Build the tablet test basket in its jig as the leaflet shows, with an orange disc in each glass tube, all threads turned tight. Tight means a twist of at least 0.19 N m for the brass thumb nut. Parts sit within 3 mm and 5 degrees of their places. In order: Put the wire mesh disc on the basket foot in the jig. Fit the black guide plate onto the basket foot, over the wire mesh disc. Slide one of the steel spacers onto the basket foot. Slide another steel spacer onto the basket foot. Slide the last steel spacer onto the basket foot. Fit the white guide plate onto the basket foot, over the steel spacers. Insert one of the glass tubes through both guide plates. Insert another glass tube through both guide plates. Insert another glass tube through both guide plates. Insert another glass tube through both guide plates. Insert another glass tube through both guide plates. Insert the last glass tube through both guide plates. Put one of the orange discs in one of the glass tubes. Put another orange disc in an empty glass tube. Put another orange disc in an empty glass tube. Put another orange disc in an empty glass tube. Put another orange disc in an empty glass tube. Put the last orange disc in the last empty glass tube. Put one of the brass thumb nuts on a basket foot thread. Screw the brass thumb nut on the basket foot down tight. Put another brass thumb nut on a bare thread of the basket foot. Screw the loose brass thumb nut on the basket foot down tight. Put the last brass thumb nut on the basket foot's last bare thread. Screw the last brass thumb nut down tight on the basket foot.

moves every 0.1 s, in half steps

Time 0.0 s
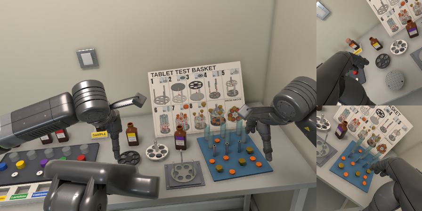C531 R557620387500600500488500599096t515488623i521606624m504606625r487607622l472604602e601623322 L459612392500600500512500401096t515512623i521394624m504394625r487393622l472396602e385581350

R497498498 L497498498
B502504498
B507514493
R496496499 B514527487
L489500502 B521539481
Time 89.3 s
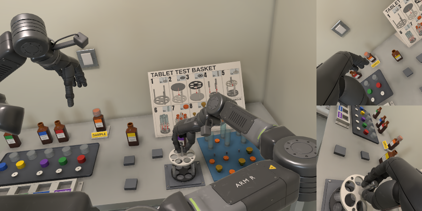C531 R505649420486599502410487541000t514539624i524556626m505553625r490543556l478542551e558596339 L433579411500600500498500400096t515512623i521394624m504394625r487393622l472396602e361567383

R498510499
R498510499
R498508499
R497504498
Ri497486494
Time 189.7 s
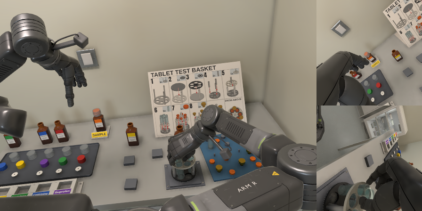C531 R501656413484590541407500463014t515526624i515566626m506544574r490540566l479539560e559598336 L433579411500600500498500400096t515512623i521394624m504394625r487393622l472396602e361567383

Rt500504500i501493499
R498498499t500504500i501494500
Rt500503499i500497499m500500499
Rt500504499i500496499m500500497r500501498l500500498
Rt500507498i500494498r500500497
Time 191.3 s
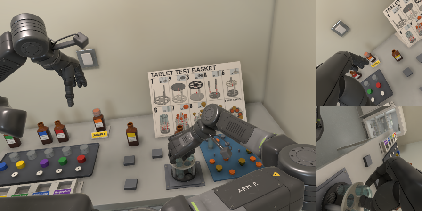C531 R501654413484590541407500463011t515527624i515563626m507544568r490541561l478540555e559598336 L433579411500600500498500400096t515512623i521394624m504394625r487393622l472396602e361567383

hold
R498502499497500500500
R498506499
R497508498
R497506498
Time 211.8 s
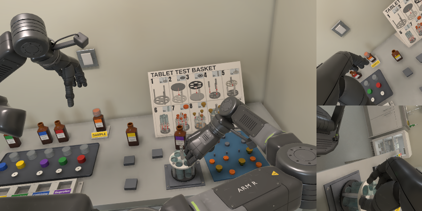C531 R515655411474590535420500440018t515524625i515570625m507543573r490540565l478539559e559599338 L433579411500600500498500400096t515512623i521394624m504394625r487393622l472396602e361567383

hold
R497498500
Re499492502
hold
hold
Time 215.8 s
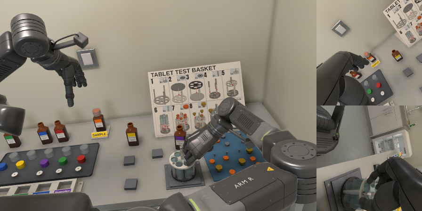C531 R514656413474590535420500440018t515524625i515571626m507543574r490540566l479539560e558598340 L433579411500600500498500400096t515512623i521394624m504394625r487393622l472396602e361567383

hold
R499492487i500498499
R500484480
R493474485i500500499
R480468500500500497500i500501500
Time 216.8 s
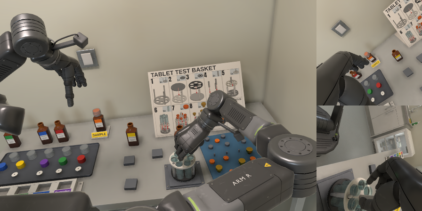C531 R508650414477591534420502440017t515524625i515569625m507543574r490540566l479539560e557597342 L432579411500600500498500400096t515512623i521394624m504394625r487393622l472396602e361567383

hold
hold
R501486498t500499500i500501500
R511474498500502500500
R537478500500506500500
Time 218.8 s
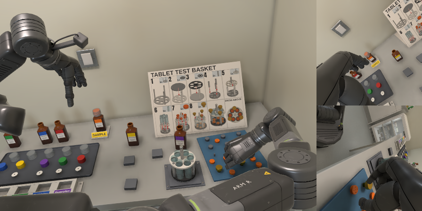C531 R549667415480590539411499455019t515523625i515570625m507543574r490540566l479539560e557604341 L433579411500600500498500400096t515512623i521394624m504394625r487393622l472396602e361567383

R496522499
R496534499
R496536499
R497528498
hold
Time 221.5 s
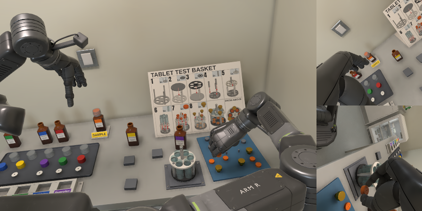C531 R533651414480590539411500455008t514530624i515563626m507543571r490540563l479539556e560598335 L432579411500600500498500400096t515512623i521394624m504394625r487393622l472396602e361567383

R389480494
R393496495
R415512495e497498508
R440520494
R471514496
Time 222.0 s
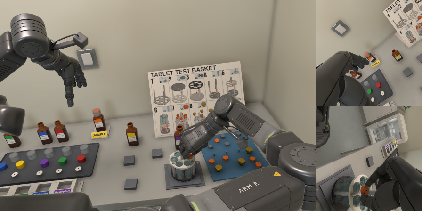C531 R511650414480590539411500455008t514530624i515563626m507543571r490540563l479539556e559598336 L432579411500600500498500400096t515512623i521394624m504394625r487393622l472396602e361567383

hold
hold
hold
R497498498
R497502498
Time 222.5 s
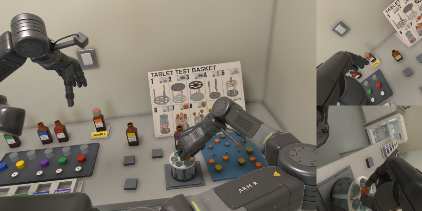C531 R509652413480590539411499455008t514530624i515563626m507543571r490540563l479539556e559598336 L433579411500600500498500400096t515512623i521394624m504394625r487393622l472396602e361567383

R498508499
R498512499
R498512499
R497508498
hold
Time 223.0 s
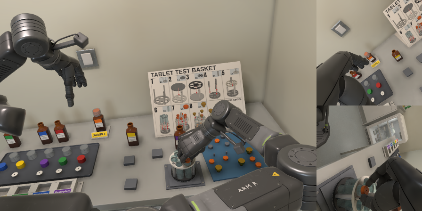C531 R509655413480590539411499455008t514530624i515563626m507543571r490540563l479539556e559599337 L433579411500600500498500400096t515512623i521394624m504394625r487393622l472396602e361567383

hold
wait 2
Rt500501500i500498500
Rt501500500i500499500
Rt500499500i500501500
Rt500498500i500502500
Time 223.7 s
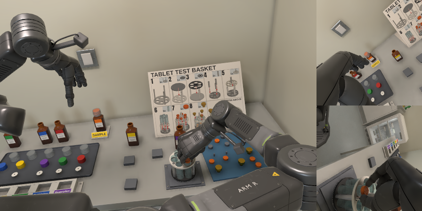C531 R508655413480590539411499455009t514529624i515563626m507543571r490540563l479539556e559599337 L433579411500600500498500400096t515512623i521394624m504394625r487393622l472396602e361567383

Rt500498500i500503500
Rt500497500i500504500
Ri500505500
Ri499505500
hold
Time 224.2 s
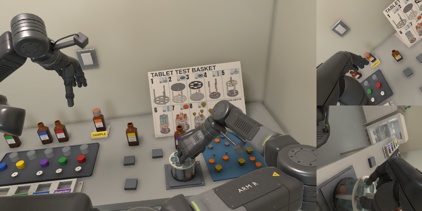C531 R509655413480590539411499455014t514526624i516566625m507543571r490540563l479539556e559599336 L433579411500600500498500400096t515512623i521394624m504394625r487393622l472396602e361567383

Ri499504500
R497492500i499504500
R497484500
R497482498
R498488496i500499500m500500502r500500502l500500502
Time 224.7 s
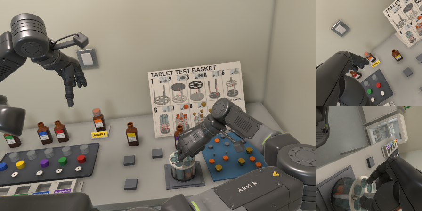C531 R508653414480590539411499455016t514526624i514570625m507543571r490540563l479539556e559598336 L433579411500600500498500400096t515512623i521394624m504394625r487393622l472396602e361567383

hold
R498496499t501500500i501498500r500500502
Rm500500502r500500502l500500501
hold
Ri500499500l501500501
R501488498t500497500i500502500
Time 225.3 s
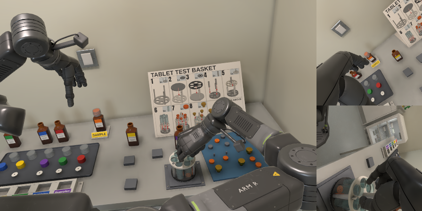C531 R509652413480590539411499455015t515526624i515568625m507543574r490540566l479539559e559598336 L433579411500600500498500400096t515512623i521394624m504394625r487393622l472396602e361567383

R508472499500504500500
R530464502500512500500
R558470505500524500500
R581484507500532500500
R593494511500538500500
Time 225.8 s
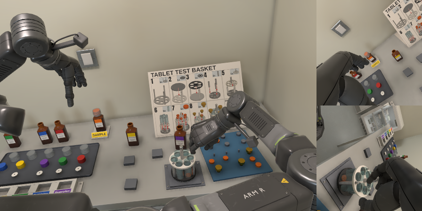C531 R522646415487590542404499472019t515523624i515571625m507543574r490540566l479539559e561597331 L433579411500600500498500400096t515512623i521394624m504394625r487393622l472396602e361567383

R596502510501538498500
R598508511501540498500e509496470
R595514512501540498500
R598518511500540500500
R596524510500538500500
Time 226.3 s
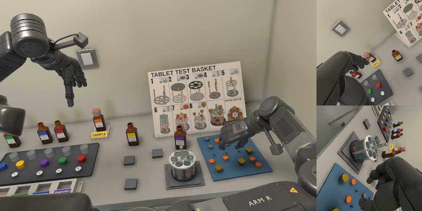C531 R549650419502590544400499506019t515523624i515571625m507543574r490540566l479539559e563598324 L433579411500600500498500400096t515512623i521394624m504394625r487393622l472396602e361567383

R598528511501538498500
R595538512501538498500
R591548511501536498500
R575556509501532498500
R550556506501522498500
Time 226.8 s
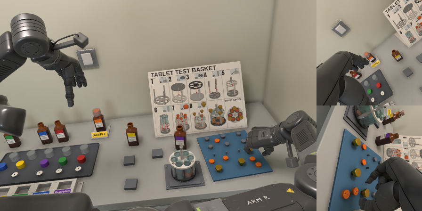C531 R572663422515590541407499536019t515523624i515571625m507543574r490540566l479539559e563601325 L433579411500600500498500400096t515512623i521394624m504394625r487393622l472396602e361567383

R525542503500512500500
R507520500
R500502497
hold
hold
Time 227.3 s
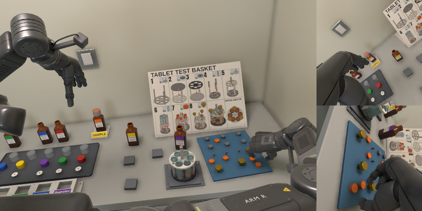C531 R574667422516590541408499540019t515523624i515571625m507543574r490540566l479539559e562602327 L433579411500600500498500400096t515512623i521394624m504394625r487393622l472396602e361567383

R494512498
R491530496e498502506
R491538496
R497532498
R497520498
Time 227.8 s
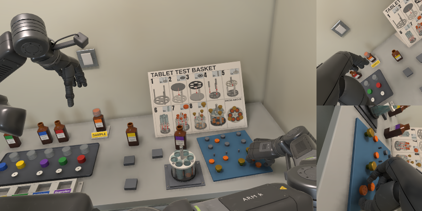C531 R573675422516590540408499539019t515523624i515571625m507543574r490540566l479539559e562604329 L433579411500600500498500400096t515512623i521394624m504394625r487393622l472396602e361567383

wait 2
Rt500501500
hold
Rt500506500i499496500
hold
Ri500495500
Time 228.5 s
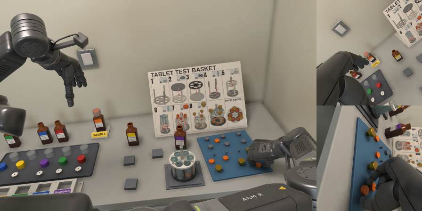C531 R573675422517590541408499539014t514527625i515568625m507543574r490540566l479539559e562604329 L433579411500600500498500400096t515512623i521394624m504394625r487393622l472396602e361567383

Rt501505500i501495500
Rt501505500i501495500
Rt501505500i500495500
Rt501506500i500495500
Rt501503499i500498499
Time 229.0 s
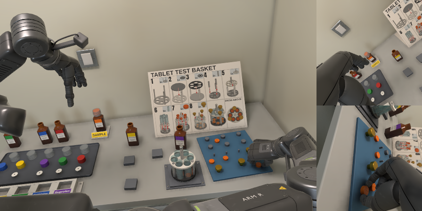C531 R573675422517590541408499539008t514530625i515563626m507543574r490540566l479539559e562604329 L433579411500600500498500400096t515512623i521394624m504394625r487393622l472396602e361567383

R498498499t501504499i501497499m500500499r500500498l500500499
Rm500500498l500500498
Ri500497499m500500497r500500497
Rr500501498
R498486499
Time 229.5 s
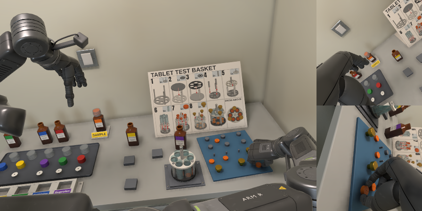C531 R573675422517590541408499539008t515530625i515563625m507543572r490540563l479539557e562604329 L433579411500600500498500400096t515512623i521394624m504394625r487393622l472396602e361567383

R497466498
R491440499
R480418498500502500500
R464406496500506500500
R448406497500508500500
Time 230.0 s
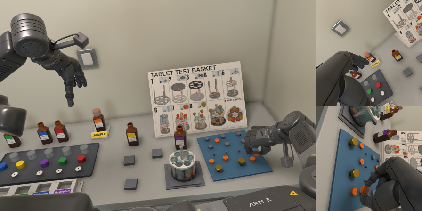C531 R568658421518590540409499542008t515530625i515562625m507543571r490541563l479539557e563600323 L433579411500600500498500400096t515512623i521394624m504394625r487393622l472396602e361567383

R434412497500510500500
R421420497500512500500
R412428496500514500500t499503499m500500499l500501499
R405436496500516500500
R400446495500516500500
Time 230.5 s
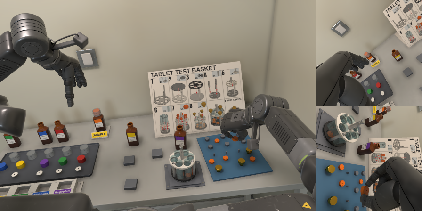C531 R547639421523590538415500552008t514530625i515562625m507543571r490541563l479540557e565597316 L433579411500600500498500400096t515512623i521394624m504394625r487393622l472396602e361567383

R396454497500516500500
R394462497500516503500
R392470496500518503500e497486525
R390482495499518502500e494484535
R389490497500518500500e491484547 Le503498500
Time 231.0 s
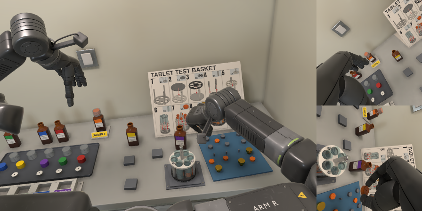C531 R521632420528590534423499564008t514530625i515562625m507543570r490541563l479540557e564594321 L433579411500600500498500400096t515512623i521394624m504394625r487393622l472396602e361566383

R389508497500518500500e486490557
R394522497500518500500e482492563
R409542496499516502500e478500561
R428564497500512500500e480510555
R454572496500508500500e489516536
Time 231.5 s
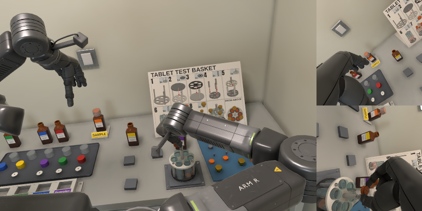C531 R498643419533590530432500574008t514530625i515562625m507543570r490541563l479540557e559593336 L432579411500600500498500400096t515512623i521394624m504394625r487393622l472396602e361567383

R476570495e494518518
R492550497
R498522499502500501500
hold
hold
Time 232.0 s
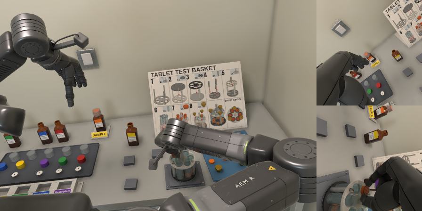C531 R497652419532590530433499574008t514530625i515562625m507543570r490541563l479540557e558596339 L433579411500600500498500400096t515512623i521394624m504394625r487393622l472396602e361567383

R497496498
R497498498
R496504499
R493510500
R496512499
R497508498
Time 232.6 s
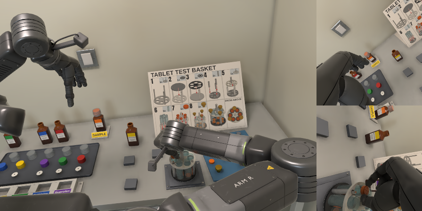C531 R496654419532590530433499574008t514530625i515562625m507543570r490541563l479540557e558597340 L433579411500600500498500400096t515512623i521394624m504394625r487393622l472396602e361567383

R498504499
hold
hold
hold
hold
hold
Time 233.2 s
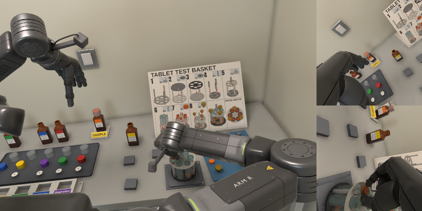C531 R496654420532590530433499574008t514530625i515562625m507543570r490541563l479540557e558597340 L433579411500600500498500400096t515512623i521394624m504394625r487393622l472396602e361567383

Ri500498500
Rt500501500i500499500
Rt500499500i500501500
Rt500498500
Rt500498500i500502500
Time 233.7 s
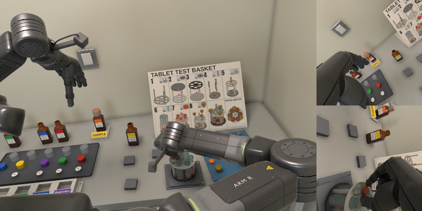C531 R496655420532590530433499574010t514529625i515563625m507543570r490541563l479540557e558597340 L433579411500600500498500400096t515512623i521394624m504394625r487393622l472396602e361567383

Rt500497500i500503500
Rt500497500i500503500
hold
Rm500500501r500500501l500500501
Rt501500500i500501500m500500502r500500502
Rl500499502
R498488496m499500502r500500502l500500501
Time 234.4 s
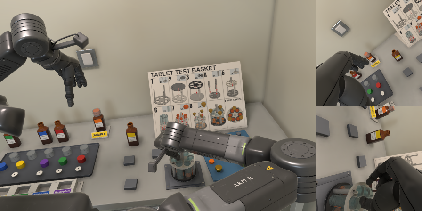C531 R496654420532590530433499574015t514526625i515567625m507543572r490541565l478540558e558597340 L433579411500600500498500400096t515512623i521394624m504394625r487393622l472396602e361567383

R498480496m499500502l500500501
R497482498i500501500r500499501l500500501
hold
hold
hold
R498470499t501498500i500502500
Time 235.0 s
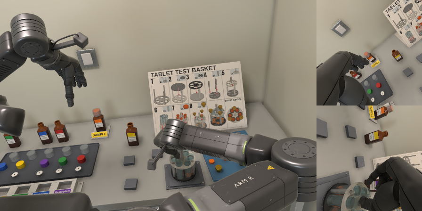C531 R496652419532590530433499574015t514526625i516568625m506543574r490540566l478540559e558597340 L433579411500600500498500400096t515512623i521394624m504394625r487393622l472396602e361567383

R498444499
R501434498i499502500
R508444499t500499500
R535460503500498500500
R561478507500494500500
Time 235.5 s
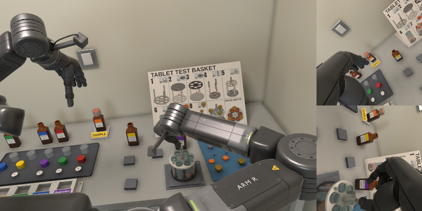C531 R497640420532590530433499574018t515524625i515570625m506543574r490540566l478540559e559593337 L432579411500600500498500400096t515512623i521394624m504394625r487393622l472396602e361567383

R586494510500490500500
R601504511500490500500
R608514511500490500500
R607520513500488500500
R607524513501488498500
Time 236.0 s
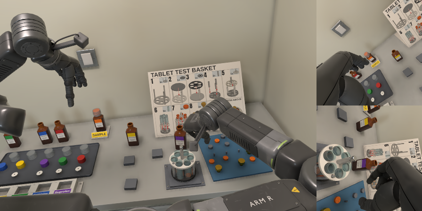C531 R524642423529590533426499568018t515524625i515570625m506543574r490540566l478540559e563596323 L433579411500600500498500400096t515512623i521394624m504394625r487393622l472396602e361567383

R604526513501490498500
R604530513501490498500
R602534512500488500500
R602540512500488500500e500500510
R599544512501490498500
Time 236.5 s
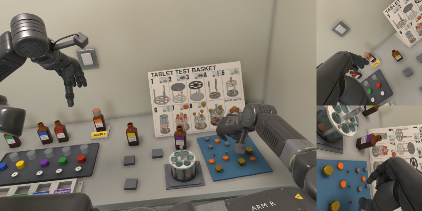C531 R551651427525590535420499560018t515524625i515570625m506543574r490540566l478540559e564598321 L433579411500600500498500400096t515512623i521394624m504394625r487393622l472396602e361567383

R592550512501490498500
R582558510500490497500
R561560507
R536554504501496498500
R514532501
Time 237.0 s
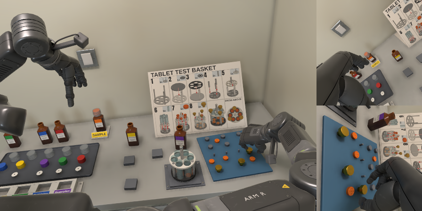C531 R570666430523590537416499555018t515524625i515570625m506543574r490540566l478540559e562602329 L433579411500600500498500400096t515512623i521394624m504394625r487393622l472396602e361567383

hold
R500496497
hold
hold
R495514496
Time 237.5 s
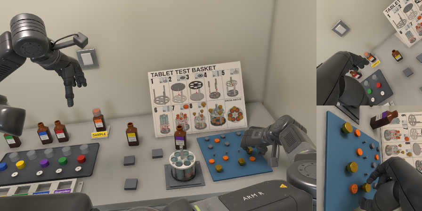C531 R571667430523590537416499555018t515524625i515570625m506543574r490540566l478540559e561602330 L433579411500600500498500400096t515512623i521394624m504394625r487393622l472396602e361567383

R494530495
R494538495
R497532498
R497520498
hold
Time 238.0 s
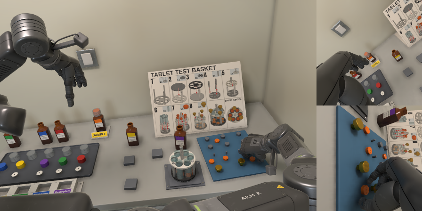C531 R570675429523590537416499555018t515523625i515570625m506543574r490540566l478540559e561605331 L433579411500600500498500400096t515512623i521394624m504394625r487393622l472396602e361567383

hold
hold
Rt500504500i500497500
Rt501506500i500495500
Ri500495500
Rt501506500i500495500
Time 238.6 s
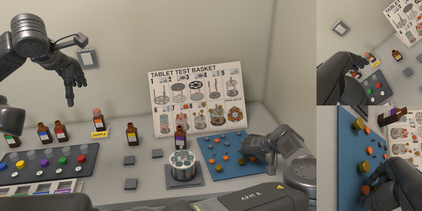C531 R570675429524590537416499555013t514527625i515566626m506543574r490540566l478540559e561605331 L433579411500600500498500400096t515512623i521394624m504394625r487393622l472396602e361567383

Rt501506500i500494500
Rt501506500
Rt501507499i501494500
Rt501504499i500498499
Rt501506498i500496498m500500499r500501499l501500499
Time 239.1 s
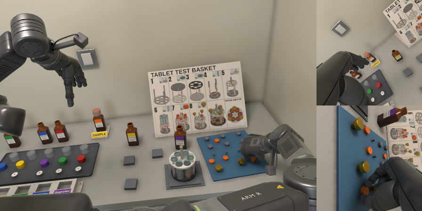C531 R570675429524590537416499555008t514530625i515562626m506543574r490540566l478540559e561605331 L433579411500600500498500400096t515512623i521394624m504394625r487393622l472396602e361567383

Rm500500498r500501498l501500498
R498494499t501505499m500500497
R498476499i500497500r500500498
R496450499
R484422496
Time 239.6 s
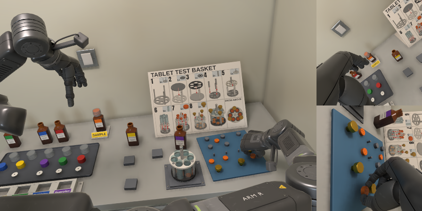C531 R570669429523590537416499555007t515531625i515562626m506543571r491541563l479540557e561604330 L433579411500600500498500400096t515512623i521394624m504394625r487393622l472396602e361567383

R470406491e511466474
R453402486
R438406483
R422418481
R414428480
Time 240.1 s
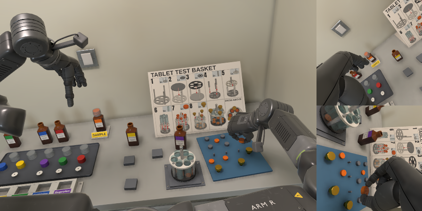C531 R555646426524590537416499555007t515531625i515562626m506543571r491540563l479540557e564597321 L433579411500600500498500400096t515512623i521394624m504394625r487393622l472396602e361567383

R406440477
R400448475
R395458474
R393466475
R391476473
